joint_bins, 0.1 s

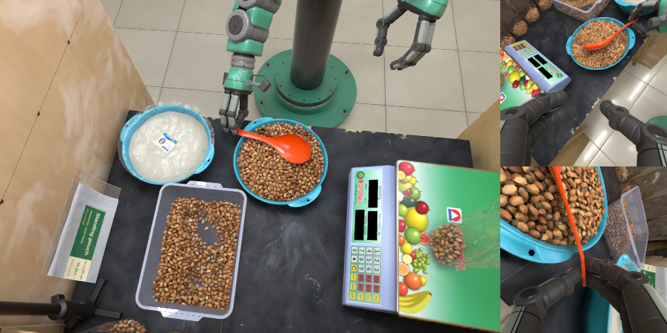R joints -3 13 -30 35 7 -15 78, 696 -199 62, 81 -6 -59, 53 -35 77, 0, tips 0 -9 145, 12 8 146, -12 8 147. L joints -4 2 9 31 -3 6 33, 600 126 260, 50 -28 -82, -76 -60 -26, 39, tips 0 29 146, 12 -28 147, -12 -27 147. Camera 1116 -62 832, -38 -10 -92, -14 99 -4

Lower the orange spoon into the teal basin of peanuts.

128 128 128 128 128 128 128 0 128 127 128 128 130 128 128 130 129 128 128 128 128 128 128 128 79 128 128 128 128 128 128 128 128 128
